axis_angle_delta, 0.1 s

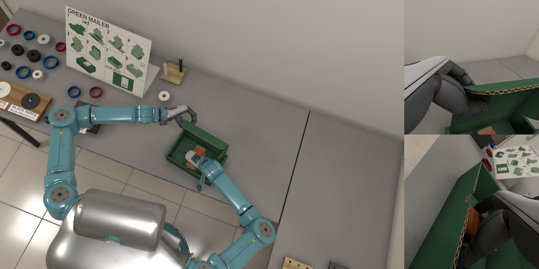R 485 -11 15, 22 -1 -98, 24 97 4, 96, tips 15 -16 121, 20 100 126, 4 106 126. L 573 46 174, -4 -79 -61, -100 5 0, 9, tips 19 -21 125, 20 -44 110, 5 -46 114. Base. Camera 109 -167 1381, 34 13 -93, 48 -88 5

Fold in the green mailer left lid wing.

right position: -0.1 -0.3 -1.4; rotation: 0.52 0.70 -0.48 0.6; gripper: 8.8; thumb: 0.6 0.8 0.2; index: 0.1 -0.9 0.2; middle: 0.0 0.0 0.0
left position: 0.1 0.0 -0.2; rotation: 0.11 0.85 0.52 0.2; gripper: 0.0; thumb: 0.3 -0.2 0.0; index: 0.0 0.5 -0.2; middle: 0.0 0.7 -0.6
